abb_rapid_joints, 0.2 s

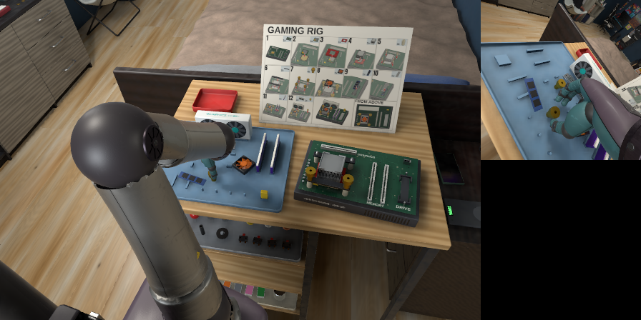R joints -50 13 -40 124 65 25 -79, 449 153 53, 0 0 -100, 80 60 0, 35, tips 15 22 124, 24 72 126, 6 72 125, -10 40 66, -21 39 60. Torso joints 561. Base. Camera -109 -193 774, 62 28 -73, 33 -94 -8
MoveAbsJ [-50.0,12.6,-40.1,123.5,64.8,24.5,-78.9], vmax, fine, tool0;
g_MoveTo 35.2;
Set_thumb [14.6,21.5,124.2];
Set_index [23.6,71.6,125.5];
Set_middle [6.2,71.8,125.4];
Set_ring [-9.6,40.5,65.9];
Set_little [-21.1,38.9,59.9];
Set_torso [560.6];
Set_base [0.0,0.0,0.0];

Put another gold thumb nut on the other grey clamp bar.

MoveAbsJ [-47.7,14.3,-37.9,124.3,70.7,23.9,-84.8], vmax, fine, tool0;
g_MoveTo 34.9;
Set_thumb [14.8,21.4,124.1];
Set_ring [-9.6,40.5,65.8];
Set_little [-20.8,38.8,59.9];
